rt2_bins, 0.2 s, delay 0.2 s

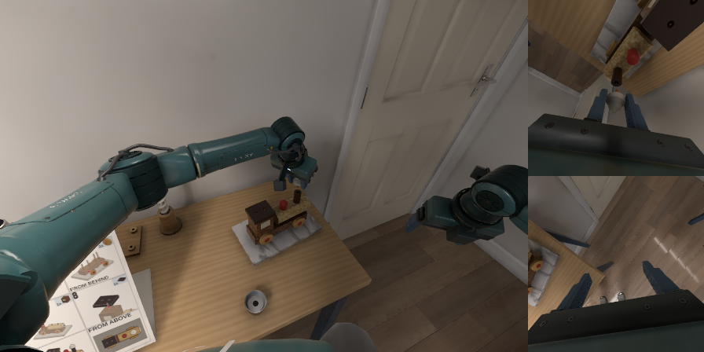R 527 -241 982, 33 -1 -94, -3 -100 0, 90. L 625 83 962, 36 -13 -92, 34 94 0, 31. Base. Head 17 41. Camera 110 25 1432, 72 22 -66, 29 -96 0

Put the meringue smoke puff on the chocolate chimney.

0 128 128 128 128 128 128 45 128 127 124 128 128 128 186 128 128 128 128 128
